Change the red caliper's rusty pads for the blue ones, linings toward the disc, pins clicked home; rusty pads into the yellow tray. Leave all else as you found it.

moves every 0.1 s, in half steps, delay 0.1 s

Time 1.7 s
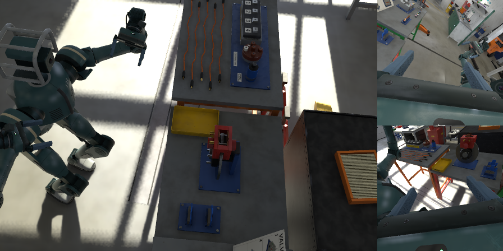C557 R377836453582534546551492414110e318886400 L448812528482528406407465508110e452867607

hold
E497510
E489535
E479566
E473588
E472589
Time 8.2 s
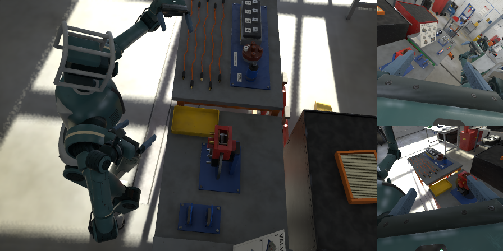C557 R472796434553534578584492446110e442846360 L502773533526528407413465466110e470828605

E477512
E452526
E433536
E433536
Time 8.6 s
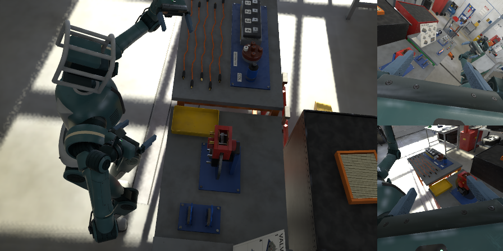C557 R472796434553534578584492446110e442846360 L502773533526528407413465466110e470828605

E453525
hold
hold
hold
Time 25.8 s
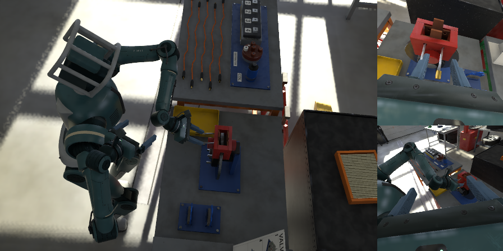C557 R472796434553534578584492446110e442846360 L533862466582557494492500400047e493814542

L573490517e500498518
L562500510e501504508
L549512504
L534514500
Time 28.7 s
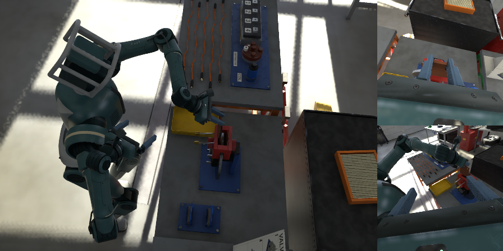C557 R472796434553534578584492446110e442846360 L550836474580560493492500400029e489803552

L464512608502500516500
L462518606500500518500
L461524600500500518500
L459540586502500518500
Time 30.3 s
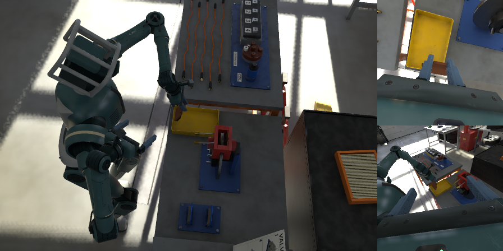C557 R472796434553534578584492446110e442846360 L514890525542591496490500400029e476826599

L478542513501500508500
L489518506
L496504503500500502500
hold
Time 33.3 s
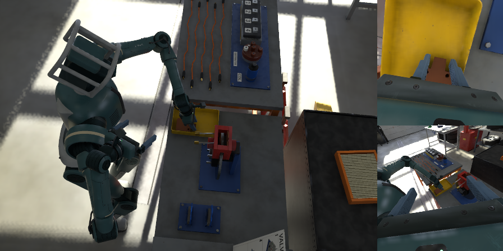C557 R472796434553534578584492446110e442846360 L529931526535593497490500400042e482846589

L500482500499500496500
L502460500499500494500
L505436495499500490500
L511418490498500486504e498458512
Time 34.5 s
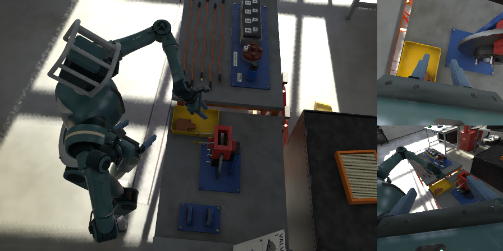C557 R472796434553534578584492446110e442846360 L541885514559580495491500400046e484827588

L537398463498500484500
L535402461498500482500
L535406457498500482500e509458462
L531422447500500484500
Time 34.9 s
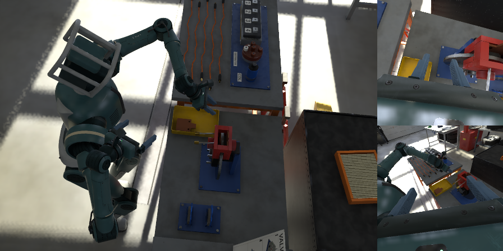C557 R472796434553534578584492446110e442846360 L548864506568573494491500400046e486819582

L528444434500500484500
L522472418498500484500
L520494405498500486500
L517508397498500486500e523506400
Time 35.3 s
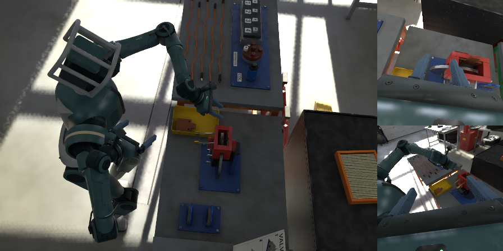C557 R472796434553534578584492446110e442846360 L553854489576564494491500400046e491814565

L514514395498500486500
L516518409498500488500
L519522433499500492500
L523524461
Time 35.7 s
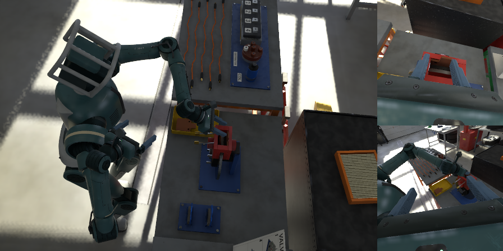C557 R472796434553534578584492446110e442846360 L556857471581559494492500400046e494816550

L524526483500502498500
L520524495
L514516500
L508510499
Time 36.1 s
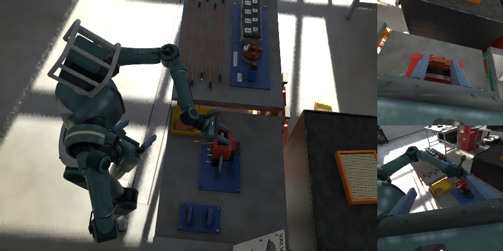C557 R472796434553534578584492446110e442846360 L561862468581558493491500400046e494820543

hold
hold
L500500500500500500460
L500500500500500500460
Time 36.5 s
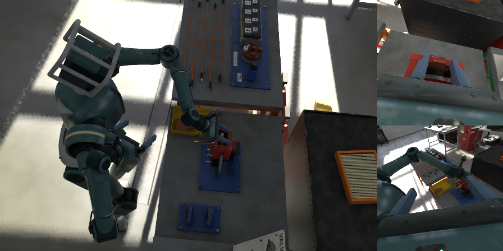C557 R472796434553534578584492446110e442846360 L562863468582557493491500400045e494821543

L500500500500500500460
L500500500500500500465
hold
hold
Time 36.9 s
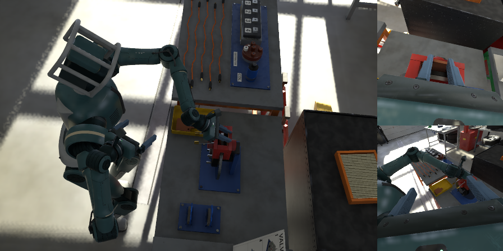C557 R472796434553534578584492446110e442846360 L562863468582557493492500400030e494821543

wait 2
L500488498
L500474498
L500446498500500498500
L500428498
L500414498
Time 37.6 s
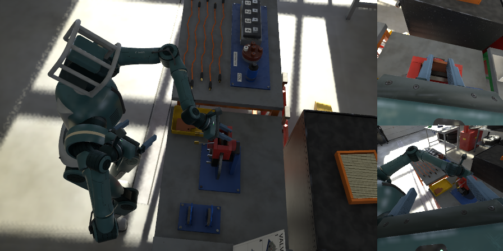C557 R472796434553534578584492446110e442846360 L562856468582558494492501400030e494817543

L500412502
L499418510e489456508
L497430523500500502500
L491458554501500508500
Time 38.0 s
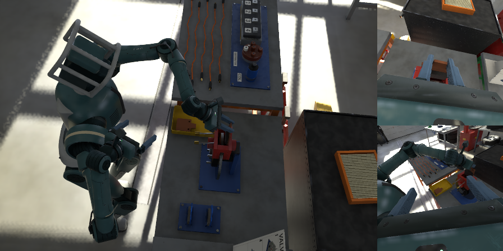C557 R472796434553534578584492446110e442846360 L561841468582557493491500400030e492811544

L485486585500498512500
L482504605500498516500
L478510610500500516500
L476518608502500518500
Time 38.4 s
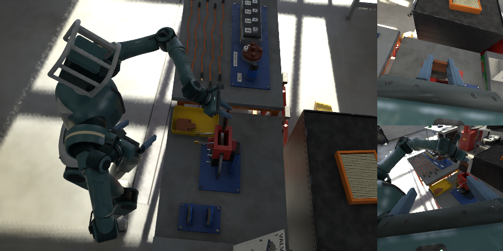C557 R472796434553534578584492446110e442846360 L559837483577564494492500400030e491808558

L475528604502500518500
L476544592502500518500
L475560582500500518500e477522570
L473576568500500518500
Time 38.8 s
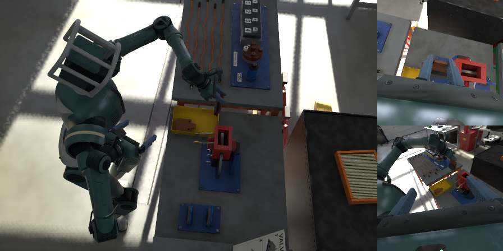C557 R472796434553534578584492446110e442846360 L554842505569573494491500400030e486811577

L472586560502500518500
L471596554502500518500
L471598552502500518500
L469600553503500520500
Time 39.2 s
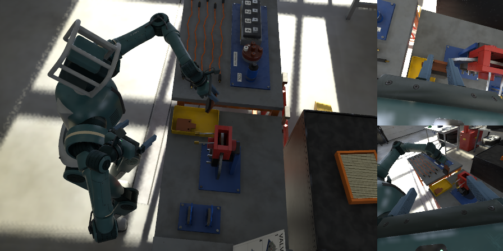C557 R472796434553534578584492446110e442846360 L548860518559581495491500400030e482818588

L469600553503500520500
L471598552500502518500e480534531
L470596550500502518500
L470592550502500518500
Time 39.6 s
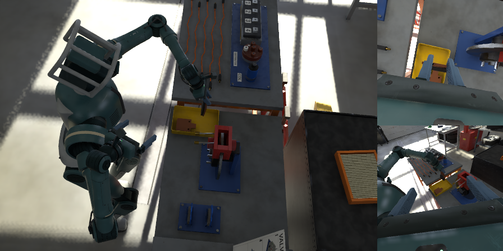C557 R472796434553534578584492446110e442846360 L542883530546589495490500400030e477828598

L472586546502500516500
L478566535502500512500
L487542522501500508500
L493518509
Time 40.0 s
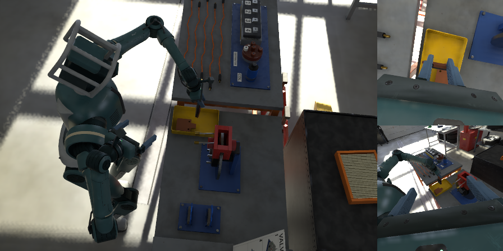C557 R472796434553534578584492446110e442846360 L537900539537593496490500400030e474834601

hold
hold
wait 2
L498508500
L496522501
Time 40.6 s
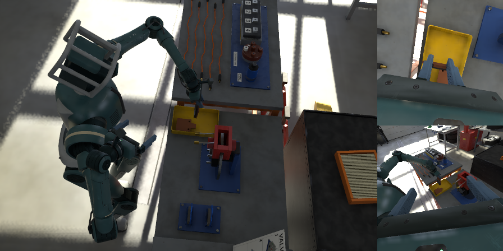C557 R472796434553534578584492446110e442846360 L536901539536593497490500400030e474834602

L492542503
L494556503e501522496
L506556501e509518489
L524546499
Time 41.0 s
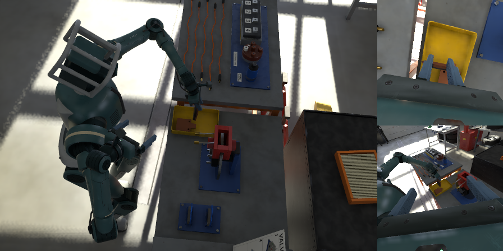C557 R472796434553534578584492446110e442846360 L536909540536593497490500400030e474838601

L540536497
L550530493
L548542494
L544552494
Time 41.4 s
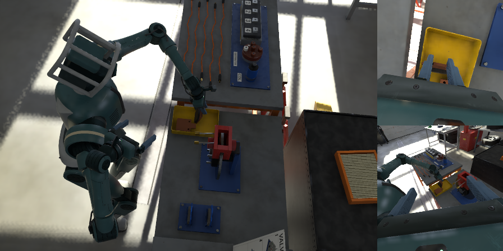C557 R472796434553534578584492446110e442846360 L545917539537593497491500400030e479842595

L533560494
L526562495
L520550497
L512540498
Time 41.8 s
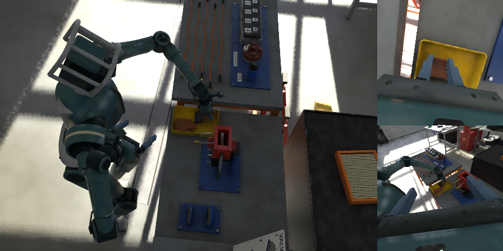C557 R472796434553534578584492446110e442846360 L552927538536593496490500400030e482847589

L506524499
hold
hold
hold
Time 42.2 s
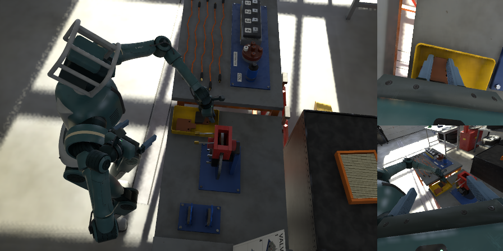C557 R472796434553534578584492446110e442846360 L554932538536593497490500400029e483850586

L500500500500500500513
hold
hold
hold
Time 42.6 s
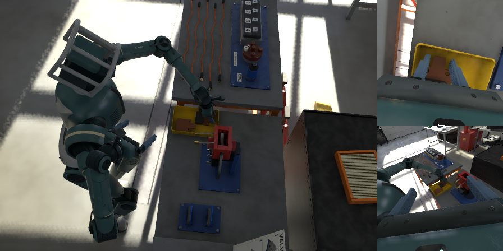C557 R472796434553534578584492446110e442846360 L554932538536593496490500400042e483850586

R500500500500500500460 L500494500
R500500500500500500460 L500482500500500498500
R500500500500500500460 L500458500499500492500
R500500500500500500460 L498434498498500488500e490464530
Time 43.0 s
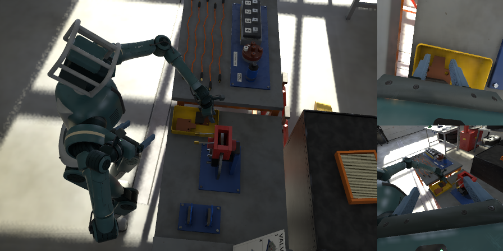C557 R472796434553534578584492446093e442846360 L554930538537593496490500400042e483850587

R500500500500500500460 L491416491498504482486e483458539
R500500500500500500460 L478410485497506478500e477456543
R500500500500500500460 L463406477495508474500e470466546
R498500500500500500468 L452406470494510473500e466470547
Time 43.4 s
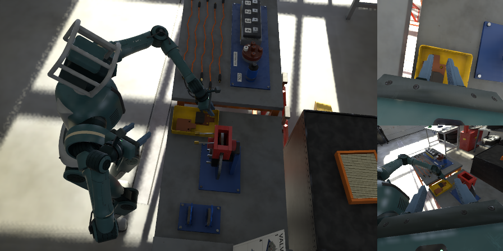C557 R472797434553534578584492446057e442847360 L551912536550587493487500401028e479842594

L447406467494512471500
R500500500 L443408463494512471500
L443408463494512471500
L445412465494512473500
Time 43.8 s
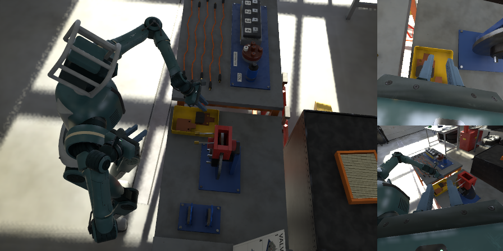C557 R472796434553534578584492446029e442846360 L538890528568572484478499402028e471836605

L454424472495510476500
L467446480496508482500e487486510
L482470488
L493490495499502496500
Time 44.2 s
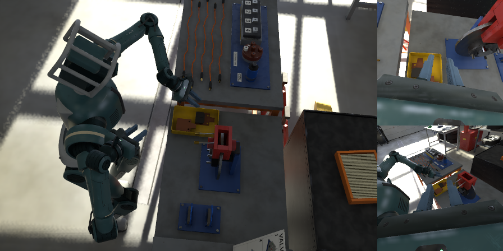C557 R472796434553534578584492446029e442846360 L530878524576562478473500404028e468834608

hold
hold
hold
hold
R502500500500500502500
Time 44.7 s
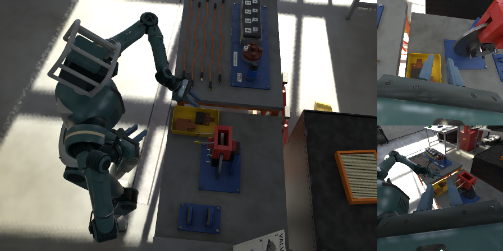C557 R472796434553534578584492446029e442847360 L530878524576561478472500404028e468834608

R506502501503502506500
R510506501503502510500e504500501
R516508502504502514500e510502503
R520510501506504515500e511502505
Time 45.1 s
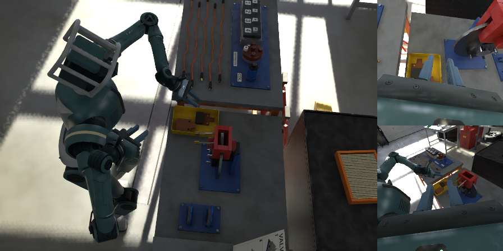C557 R474797434552535578583499445029e443846361 L530878524576561478472500404028e468834608

R525512503507506519500e513502504
R529516504507506523500e513502504
R533518508508508527500e517498506
R538522509508510531500e521500507
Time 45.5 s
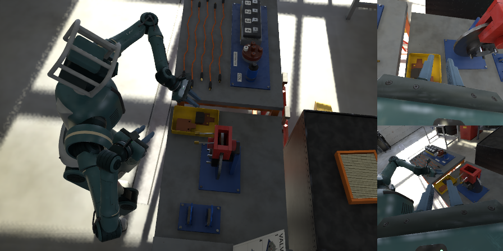C557 R479800435550539578581512442029e445847361 L530878524576561478472500404028e468834608

R540526509509510535500e519498508
R544532510507512537500e519496508
R544536514507514539500e521496509
R547540518506516542500e526496511
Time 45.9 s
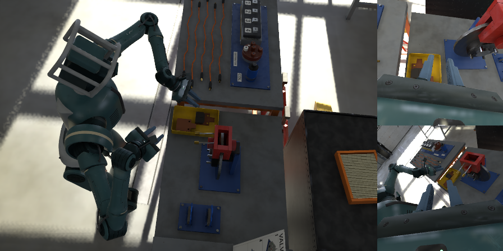C557 R487806437545547576569535437029e449846363 L530878524576561478472500404028e468834608

R549546518504518544500e528496512
R547552520502520546500e528496512
R547558522500522548500
R546562524496524549500
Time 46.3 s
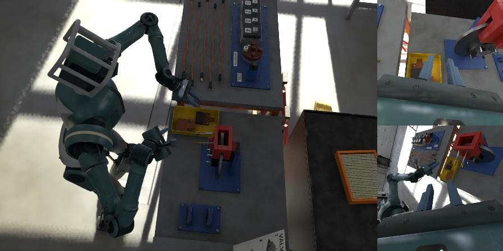C557 R497816441537559572546556431029e455846365 L530878524576561478472500404028e468834607

R546568524494526547500e530490516
R543574523490528546500e528488514
R539578521488532546500e528484516
R535582518484534545500e528486516
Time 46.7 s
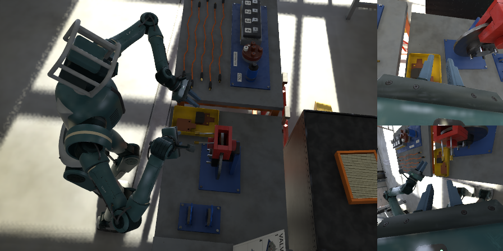C557 R507831446526574562510562422029e461844368 L530878524576561478472500404028e468834607

R532586514479536543500e528486516
R529588508477538539500e529482518
R525588505474540536500e529480520
R522588495470542532500e524478517
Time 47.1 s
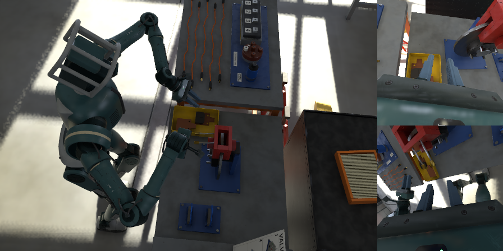C557 R513849449516588544472547416029e467841372 L530878524576561478472500404028e468834607

R519588487467544529500e522478515
R517586478465544525500e522476517
R514582470464544521500e523476519
R511576462462544515500e520474517
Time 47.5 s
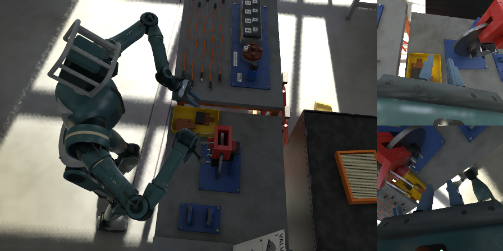C557 R517867446507598518439518423029e472836376 L530878524576561478472500404028e468834607

R510570454461544509500e518476516
R509562446460542505500e516474516 Le500498502
R509556442460542503500e517474518
R508548436460540499500e514478516
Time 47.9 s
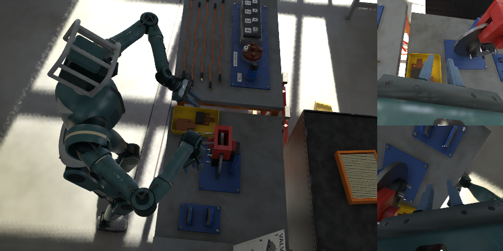C557 R519881436501599489417494444029e476831379 L530878524576561478472500404028e468834608

R507538432461536495500e510474513
R505532431461534493500e508472511
R505522431462532491500e510476515
R505516433464530489500e508476513
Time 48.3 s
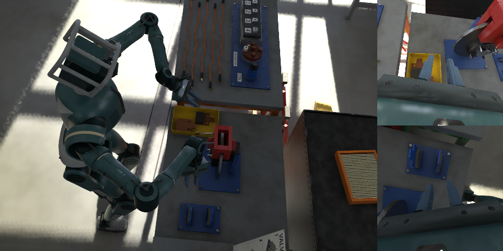C557 R521889421498592461405485471029e478826382 L530878524576561478472500404028e468834607

R505510433466526488500e505480509
R504504437470524488500e505484509
R505500443472522488500e503482508
R503498447474518487500e503484508
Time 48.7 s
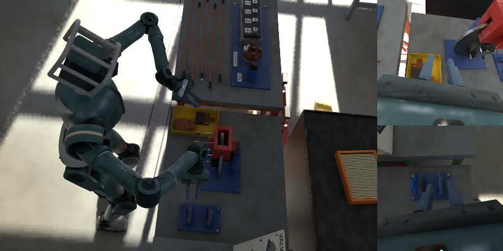C557 R522891406495580440401491495029e480821385 L530878524576561478472500404028e468834607

R502496453478514489500e503486508
R501496462481512490500e501488504
R502494467485510492500e503488508
R501494476489508493500
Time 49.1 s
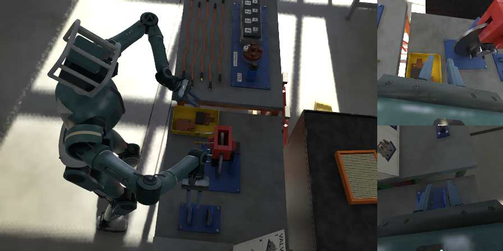C557 R522890398495571430400497504029e480819386 L530878524576561478472500404028e468834607

R500496484494504497500
R499498490496502499500
R499500496
hold
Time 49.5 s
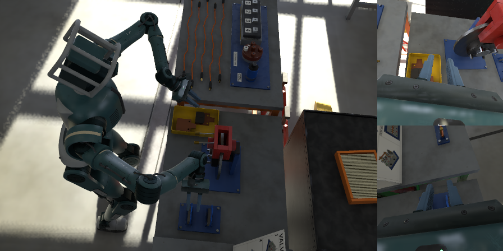C557 R522890395495568427400500507029e480818386 L530878524576561478472500404028e468834607

hold
R501510510
R501524520
R501544536
R500560548
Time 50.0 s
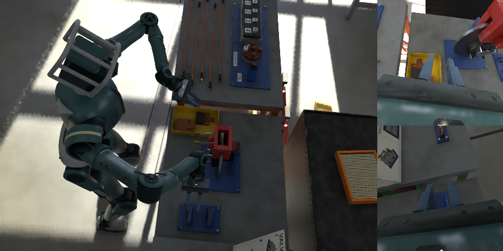C557 R522892397495568427400500507029e481819387 L530878524576561478472500404028e468834607

R500568546
R500566534
R500552516
R499536504
